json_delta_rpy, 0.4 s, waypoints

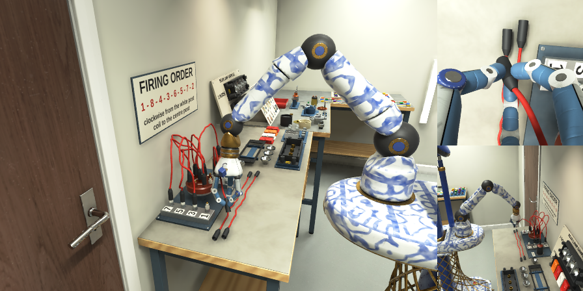R 529 138 105, -1 28 -96, 91 -40 -13, 11, tips 0 -14 145, 11 3 143, -12 8 146. Base. Camera 271 894 623, 32 -87 -37, -94 -34 -3

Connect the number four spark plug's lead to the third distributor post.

{"arm": {"position": {"x": 32.3, "y": -28.9, "z": 45.7}, "rotation": {"roll": -16.4, "pitch": -9.3, "yaw": 20.0}, "grip": 0.17, "thumb": {"thumb_x": 0.0, "thumb_y": 25.1, "thumb_z": -16.0}, "index": {"index_x": -31.8, "index_y": -14.2, "index_z": -26.9}, "middle": {"middle_x": 33.9, "middle_y": -20.2, "middle_z": -30.0}}}
